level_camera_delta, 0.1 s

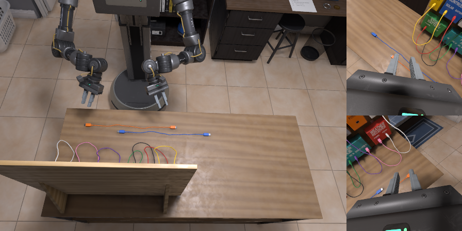R -377 1069 607, -34 69 -64, -88 0 47, 27. L 16 1068 612, 36 63 -68, -88 -1 -47, 30. Base. Camera 1261, 6 89 46, 100 -7 0

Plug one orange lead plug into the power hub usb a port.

R495533487505524496506 L516533487504477502503 B500500500
